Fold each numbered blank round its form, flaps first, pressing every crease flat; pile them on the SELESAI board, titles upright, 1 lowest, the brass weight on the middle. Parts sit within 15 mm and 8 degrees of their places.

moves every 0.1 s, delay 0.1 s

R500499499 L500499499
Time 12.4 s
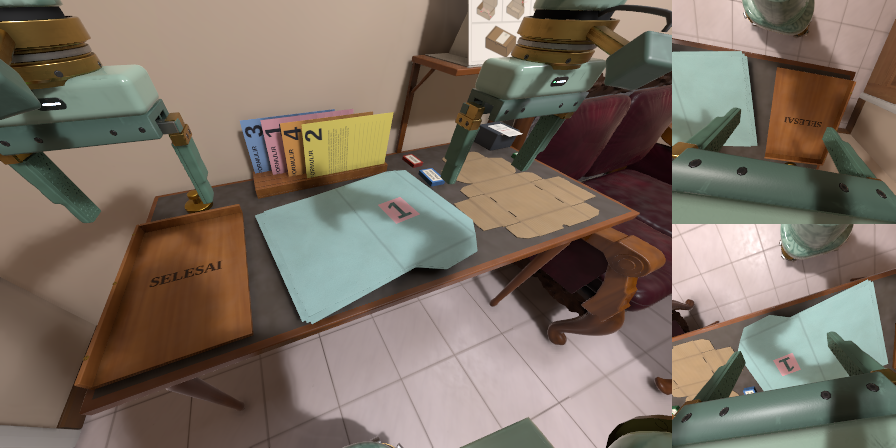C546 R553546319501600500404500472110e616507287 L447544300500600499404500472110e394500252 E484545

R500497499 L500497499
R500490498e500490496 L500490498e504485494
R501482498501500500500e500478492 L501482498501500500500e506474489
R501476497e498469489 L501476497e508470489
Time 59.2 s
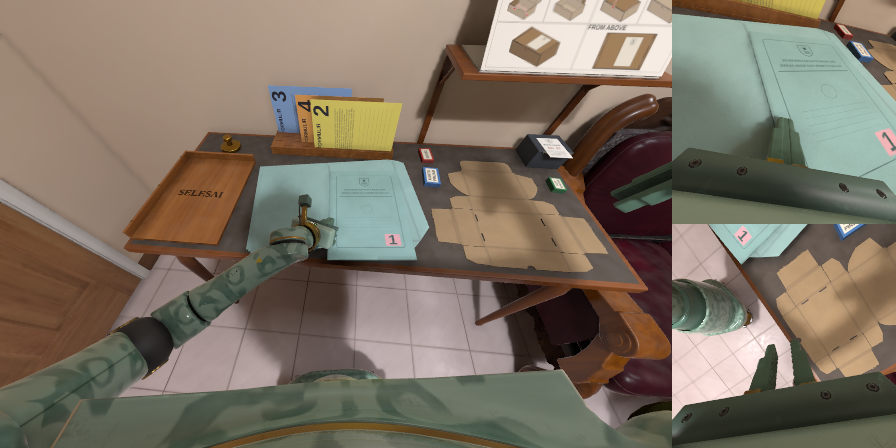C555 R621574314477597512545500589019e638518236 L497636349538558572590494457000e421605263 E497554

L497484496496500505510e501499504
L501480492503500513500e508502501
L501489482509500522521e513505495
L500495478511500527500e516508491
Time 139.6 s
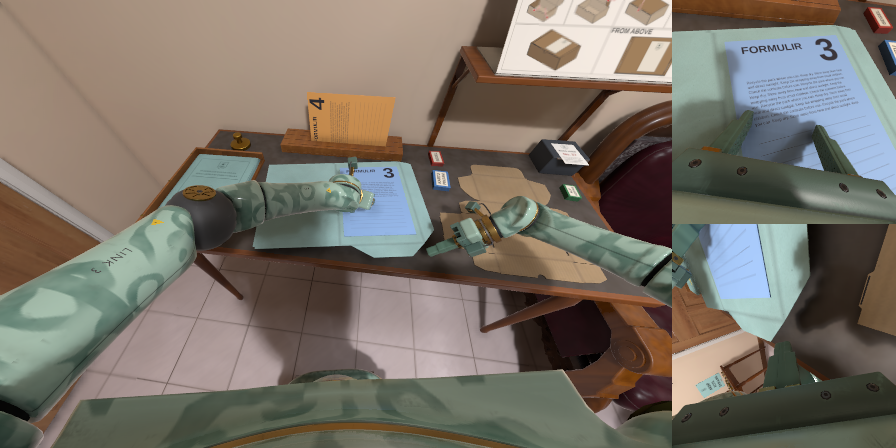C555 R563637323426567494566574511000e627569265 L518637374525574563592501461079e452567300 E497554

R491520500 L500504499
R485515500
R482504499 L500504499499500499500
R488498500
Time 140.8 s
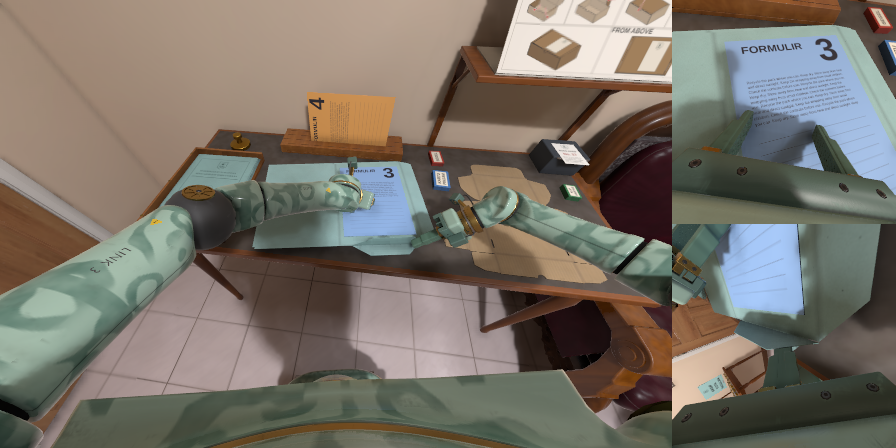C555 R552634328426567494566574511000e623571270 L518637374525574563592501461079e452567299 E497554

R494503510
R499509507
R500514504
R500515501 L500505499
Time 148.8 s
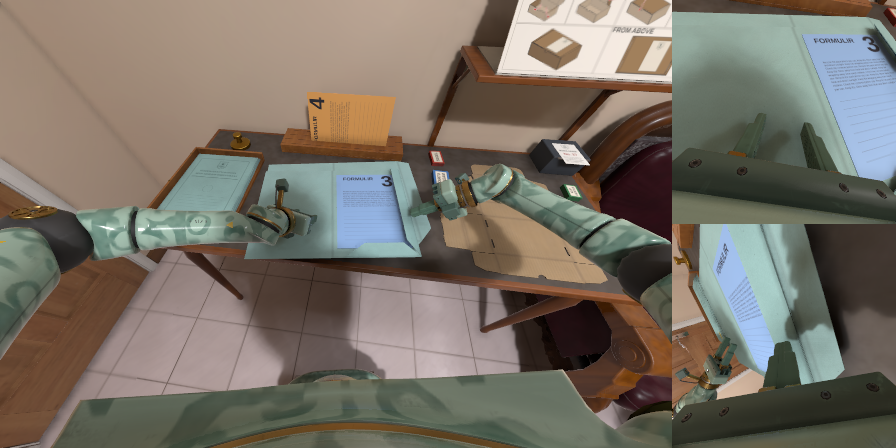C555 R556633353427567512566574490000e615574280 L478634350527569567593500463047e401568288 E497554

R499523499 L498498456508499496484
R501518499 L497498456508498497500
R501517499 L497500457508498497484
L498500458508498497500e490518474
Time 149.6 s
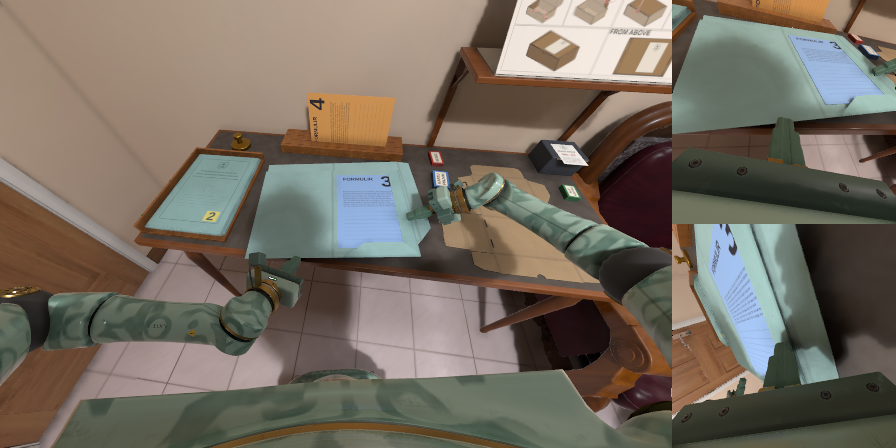C555 R555637354425565512564576491000e612577282 L475632315529550582594500467000e391583267 E497554

hold
L501500501
hold
L499511501499501500500
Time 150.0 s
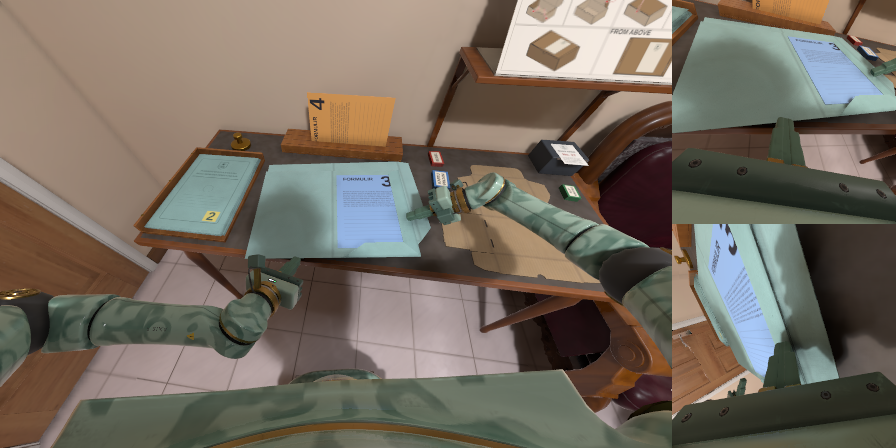C555 R555637354425564512564576490000e612577281 L476632315529550582594500467000e391584267 E497554

L496530501499503500500
L495533508500503500500
L498518518
L500501520
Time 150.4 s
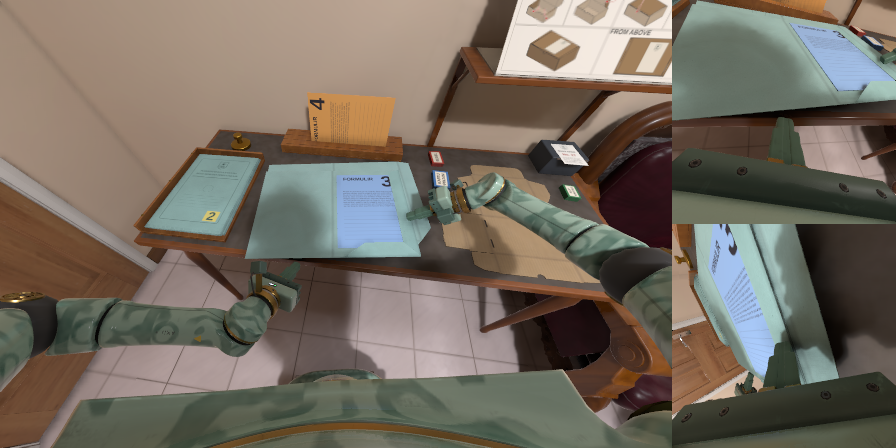C555 R555637354425565512564576490000e612577281 L474643317532550581593500464000e392585266 E497554

L500489514
L503479507
L507467505e497488510
L516462504
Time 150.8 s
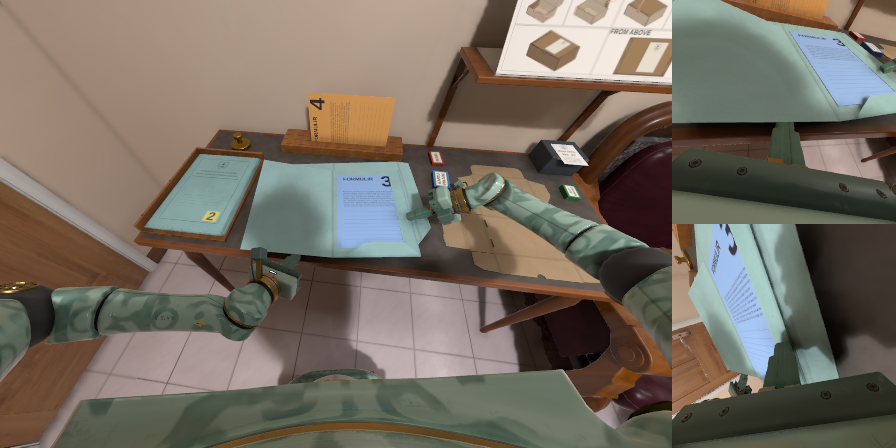C555 R555637354425565512564576490000e612577281 L475636321532550581593500464000e391582269 E497554

L526461503
L535466502
L542475502
L547486502
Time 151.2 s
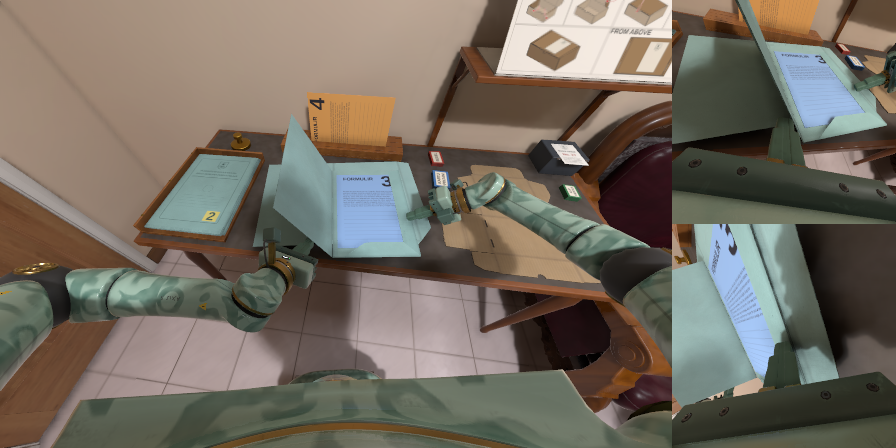C555 R555637353425565512564576490000e612577281 L487620322531550581593500464000e397581275 E497554

L548497501
L545508501e544515511
L541516501
L533522501
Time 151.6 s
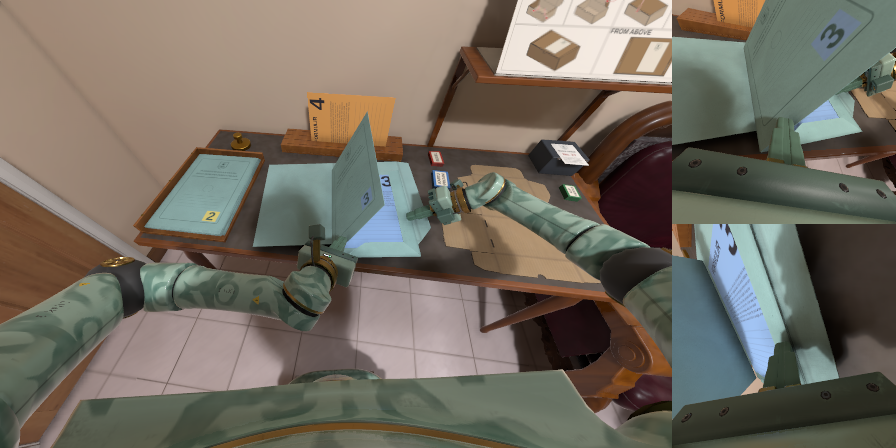C555 R555637353425564512564576490000e612577281 L507620322531550581593500464000e416589282 E497554

L524525501
R501509499 L508519511497502500500
R501496499 L487506527492503500500
R508487493 L474496539490503500500
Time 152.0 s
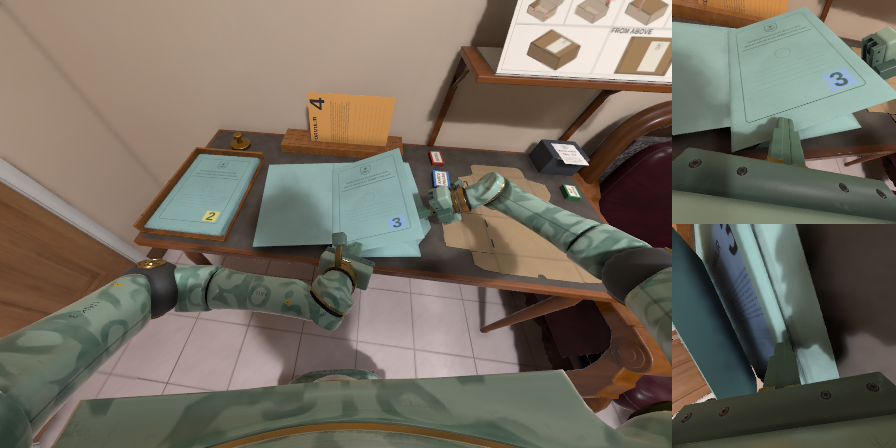C555 R555637353425565512564576490000e612576281 L514628325532552579593499462000e426592282 E497554

R521481483 L470493540490504500500
R530479478 L472499539493503500500
R530477482 L475509542
R529477486 L483517534
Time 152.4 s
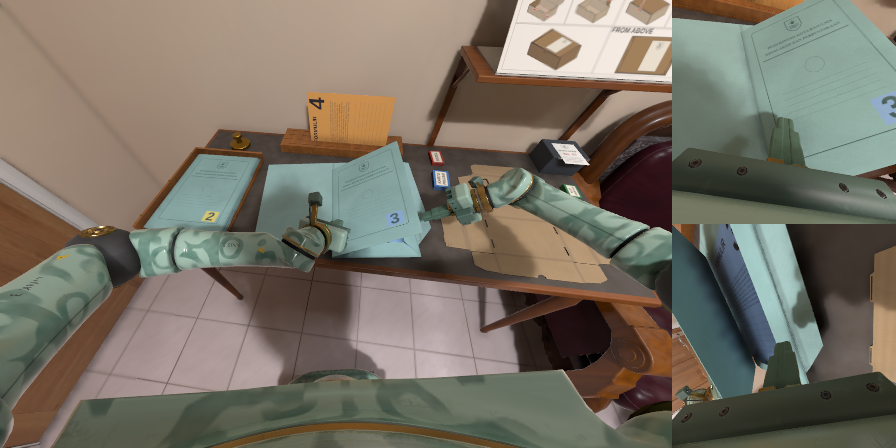C555 R564629346427567512566574490000e621571274 L501628343535561571591494459000e414578289 E497554

R528476486 L494520516
R526476486502496498500 L501519503
R521478487505491495500 L501516499
R518480489507487492510 L499516499
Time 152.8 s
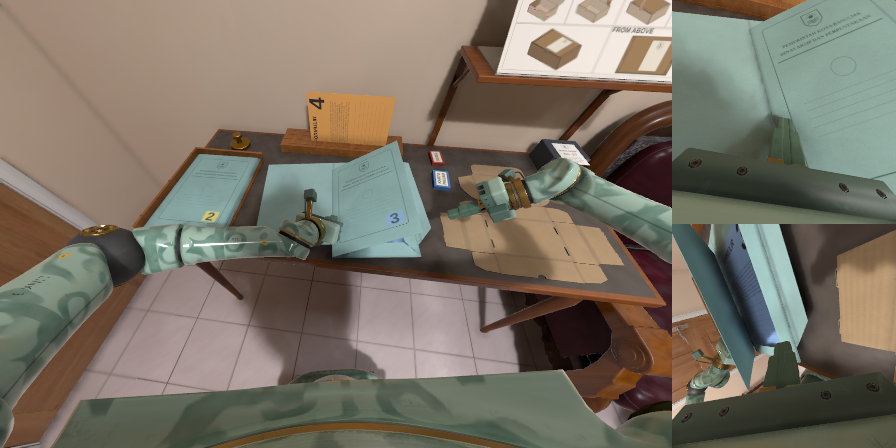C555 R576618340428568511568573494000e629562266 L499635350536561571591494459000e414578289 E497554

R517481489508486491507 L499516499
R517481490508486491508 L499518498498500501500
R517482491507486492500
R517482492507486492503
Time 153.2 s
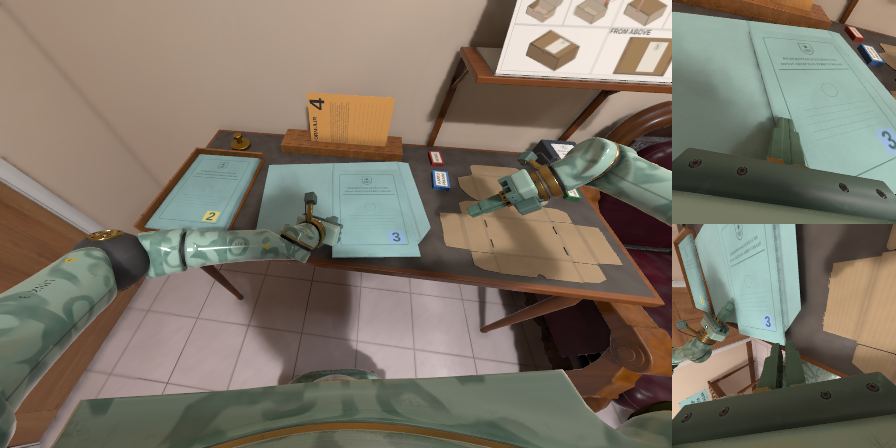C555 R584609336436576506576562518006e633555264 L499636351536559572591494459000e415580289 E497554

R517482491508486491500
R517481491508486491500 L498518497
R517481492507486491500
R518481492507486491503
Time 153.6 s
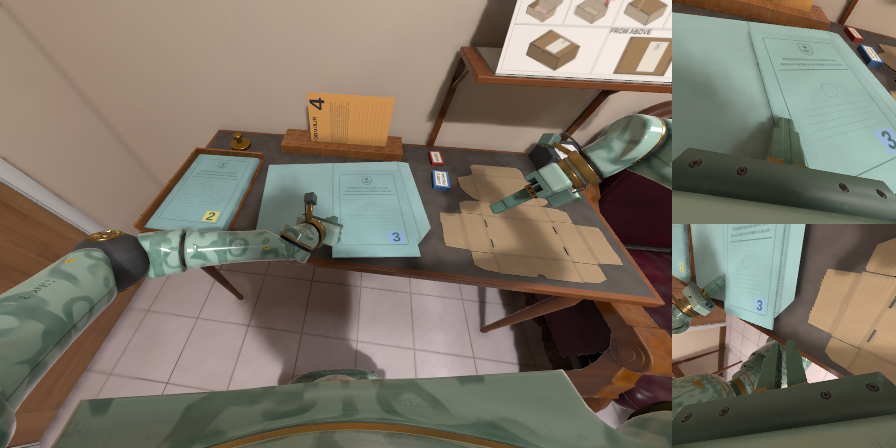C555 R592601331446584503577548542008e635549260 L499636351536559572591494459000e415580289 E497554

R518481492508486492500
R517481492508486492500
R518481492507486491500
R518481493507486491504
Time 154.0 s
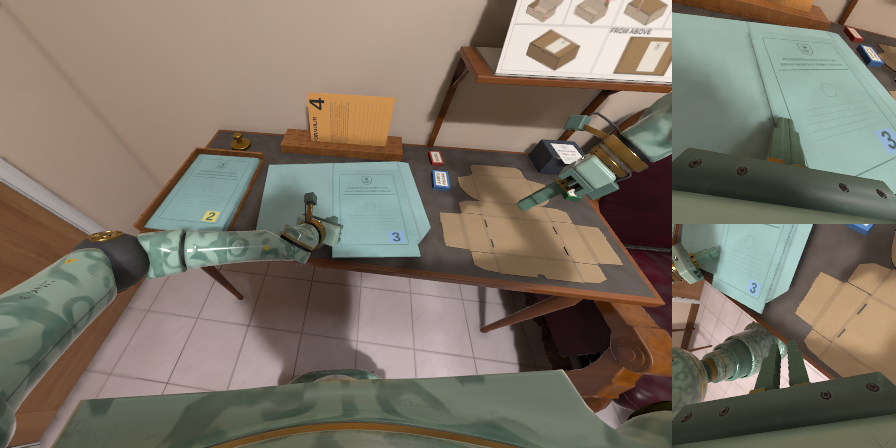C555 R600592327456590503571532563011e637543255 L499636351536558573591494459000e415580289 E497554

R517481493507486491500
R517481492508487491500
R518481493508487491500
R518481493507486492504
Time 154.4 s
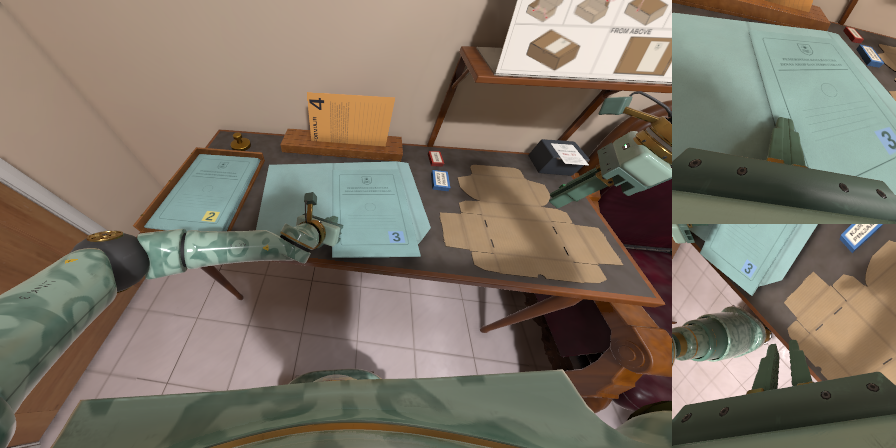C555 R608583323468594507559514579015e639539250 L499636351536558572591494459000e415580289 E497554

R517480493507486492500
R513485495506489493500
R506494499
hold
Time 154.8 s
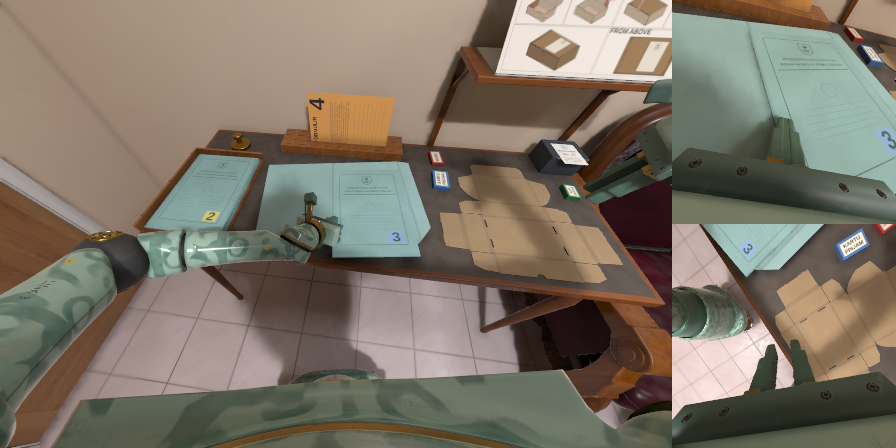C555 R614576320477596512544500590019e640535244 L499636351536558573591494459000e415580289 E497554

R500501503
hold
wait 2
R499501503
hold
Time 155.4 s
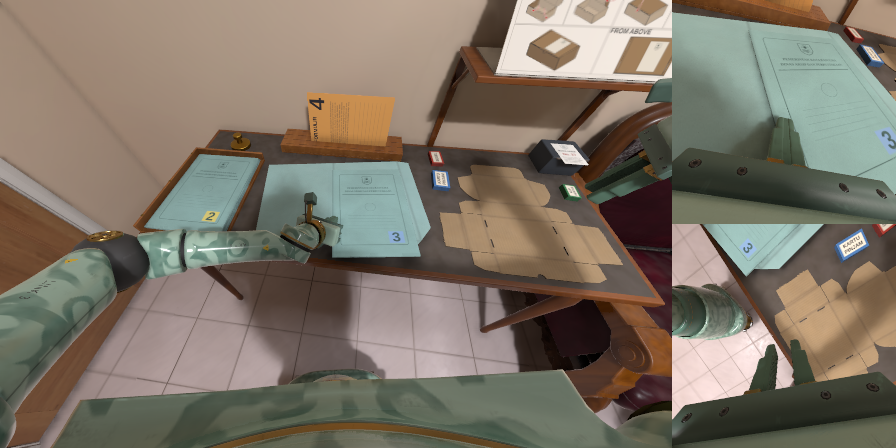C555 R614576320476596512544500590019e640535244 L499636351536558572591494459000e415580289 E497554

hold
hold
L498499498
L498483496496500504510
L500479492503500513500
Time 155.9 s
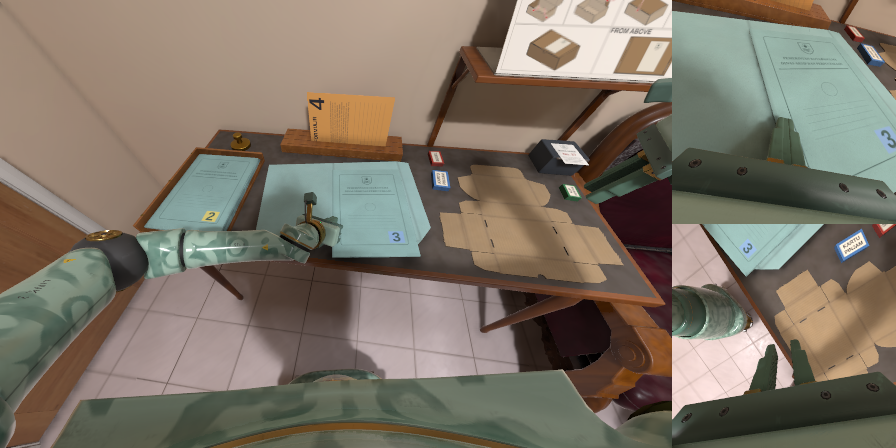C555 R614576320476597511545500590019e640535244 L498636349536560571591494459000e414579289 E497554

L500489481508500523511
L501496477511501527500
L501498478511501528510
L501497478511501528500
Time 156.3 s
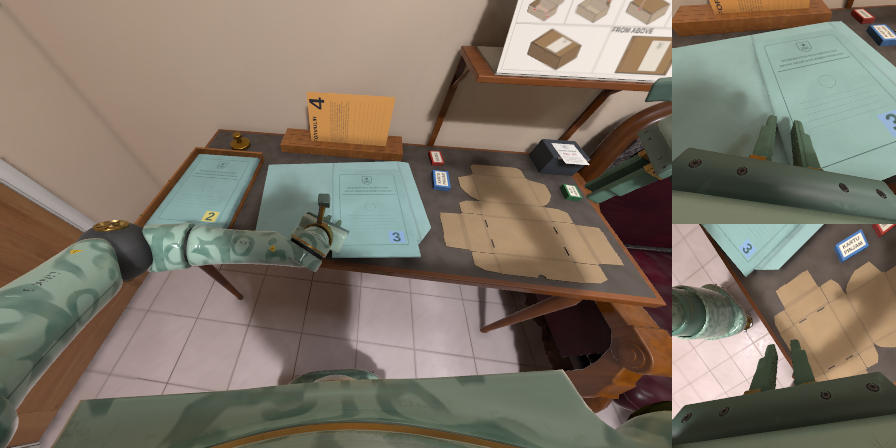C555 R614576320476597512545500590019e640535243 L499630343519561577588524459021e419578291 E497554

R500500500 L501496477511501528510
L501495477512500528500
L501495477512500528511
L502494477511501527500
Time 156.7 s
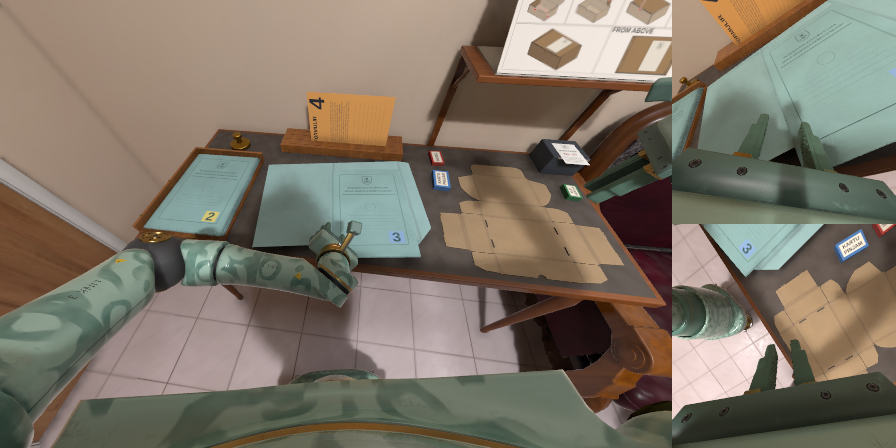C555 R614576320476597511545500590019e640535243 L499628334496551586568564465041e431585289 E497554

L502494477511501527510
L502494478512501527500
L503494478512501527510
L503493477511500527500
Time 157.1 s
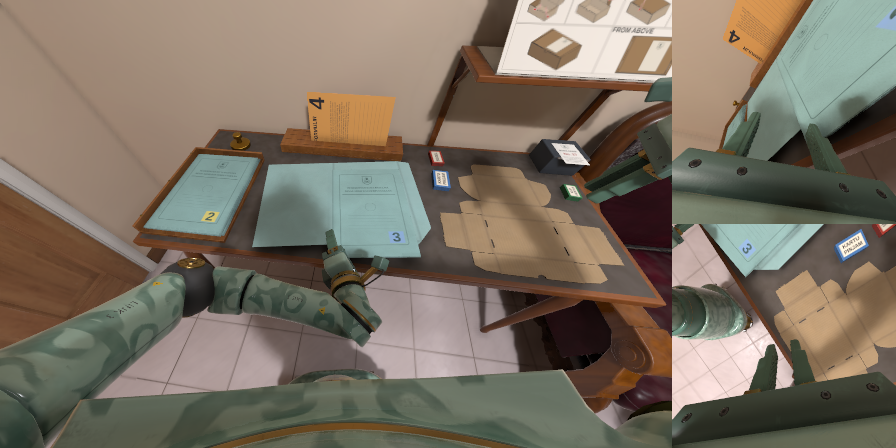C555 R614576320476597511545500590019e640535243 L500626324481530593534591477062e440594282 E497554

L503493478510500526500e512520474
L502496487507500516500e506513482
hold
hold
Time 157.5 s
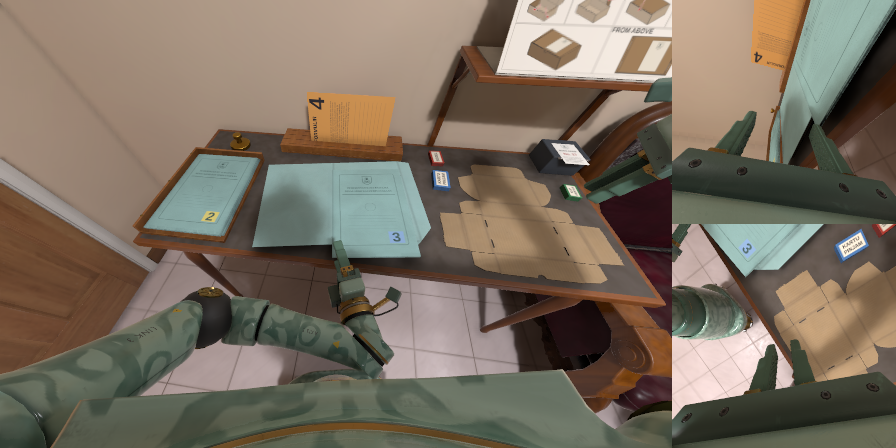C555 R614576320476597511545500590019e640535243 L502623316475509596500600491072e446601273 E497554

hold
hold
hold
L499514501e501503496
L499526503e503504494
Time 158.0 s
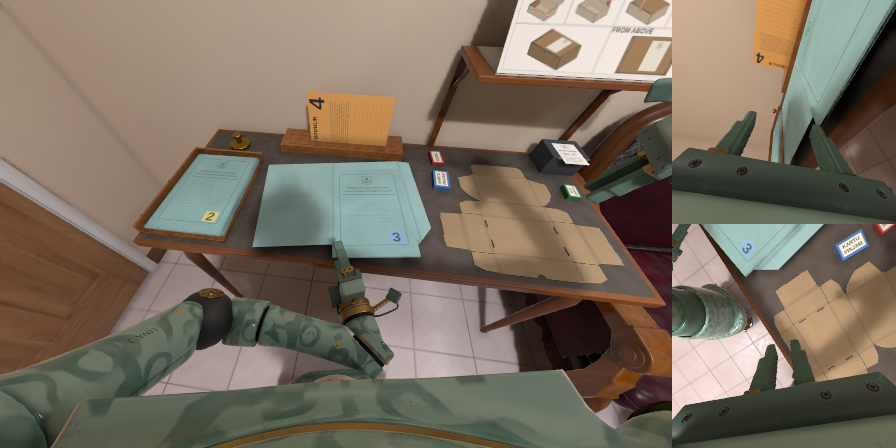C555 R614576320476597511545500590019e640535243 L502623316475509596500600491072e446601273 E497554

L499521509
L499509515
L500502518
L500500516
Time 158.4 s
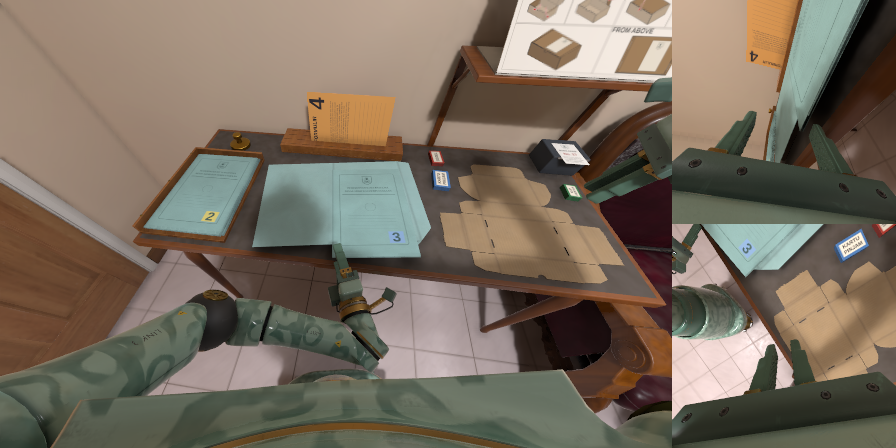C555 R614576320476597511545500590019e640535243 L501631320475508596500600492072e448601273 E497554

L500500510
L500500503
hold
L500499499500501500460
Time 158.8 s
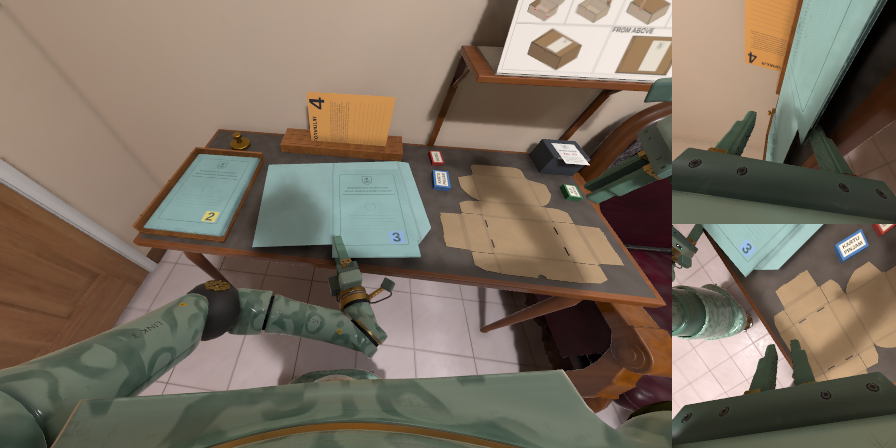C555 R614576320476597511545500590019e640535243 L501631324475508596500600491072e448599275 E497554

L500500499500501500460
L500500500500500500460
L500500500500500500460
L500499499500500500468
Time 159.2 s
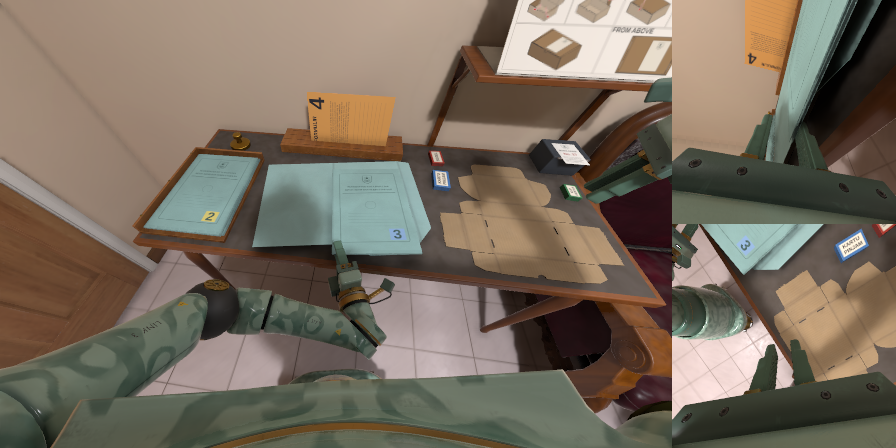C555 R614576320476597511545500590019e640535243 L501631324475509597500600491032e448599276 E497554

hold
L499500500
hold
L500500500
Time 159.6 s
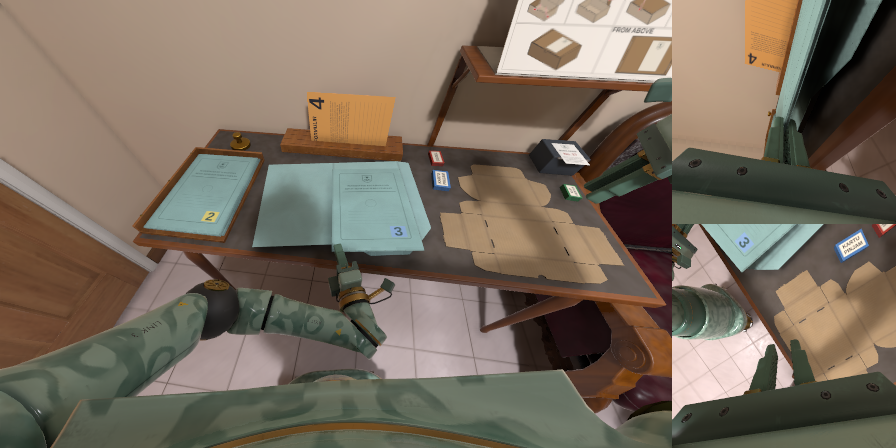C555 R614576320476597511545500590019e640535243 L501631324475508597500600491004e448599276 E497554

hold
hold
hold
L496495499
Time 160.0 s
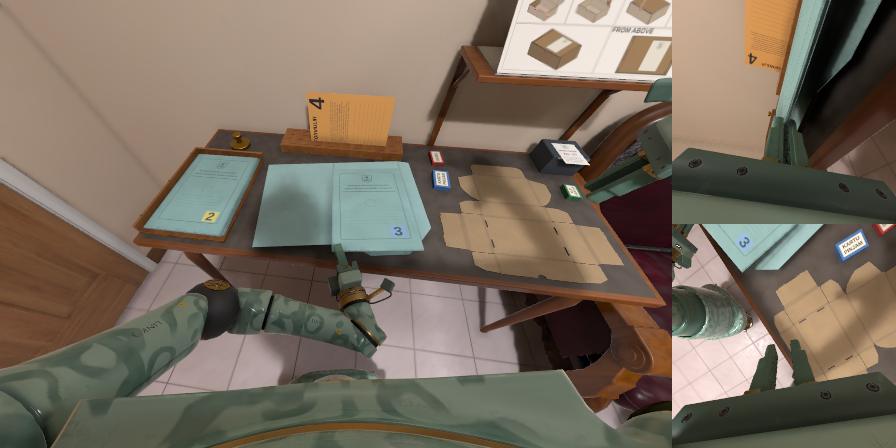C555 R614576320476597511545500590019e640535243 L501631324475508597500600491004e448599276 E497554

L491491499
L484488499
L477487498
L470487498
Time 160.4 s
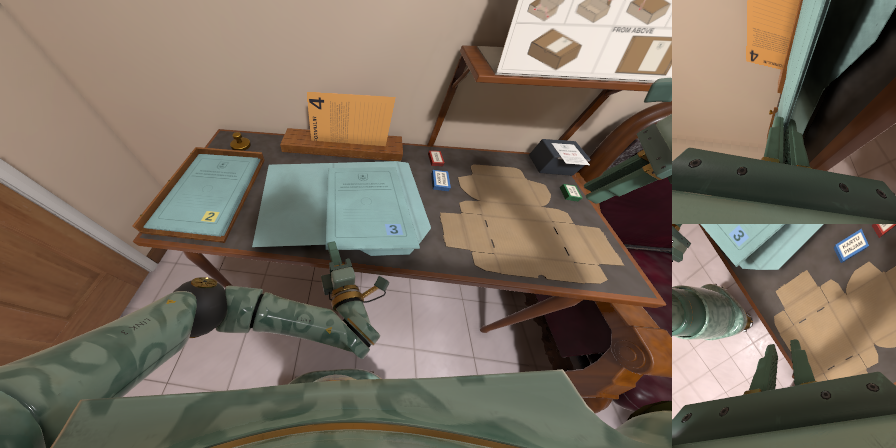C555 R614576320476597511545500590019e640535243 L496627324476510596500600490004e443599276 E497554

L464487499
L459489500
L457492501
L457495503501500500500e462484503
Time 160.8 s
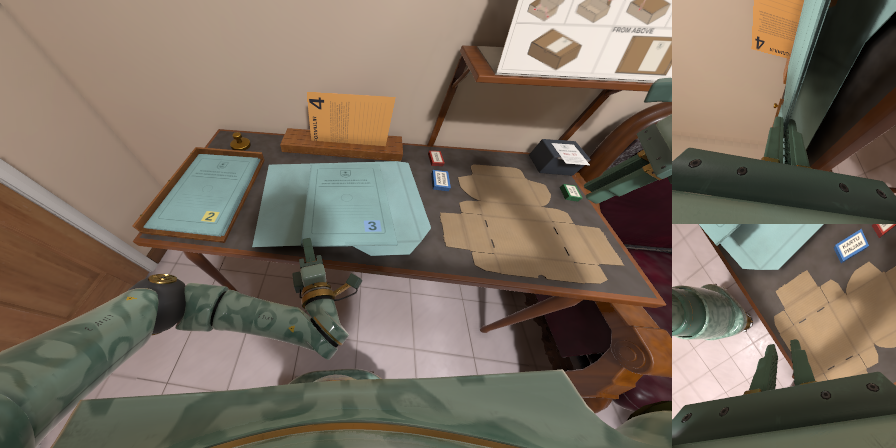C555 R614576320476596511545500590019e640535243 L480623323476510597500600490004e427596277 E497554

L457497505501501500500
L457498508501501500500
L458499509501501500500
L458499510500501500500
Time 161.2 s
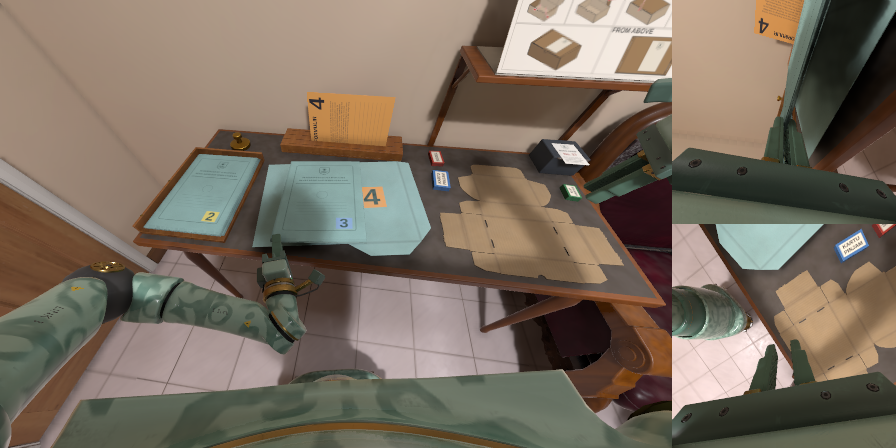C555 R614576320476597511545500590019e640535243 L461622326478509597500600490004e409588278 E497554

L458499510500501500500
L458499510500501500500e473471501
L458499510501501500500
L457499511501501500500e474475492
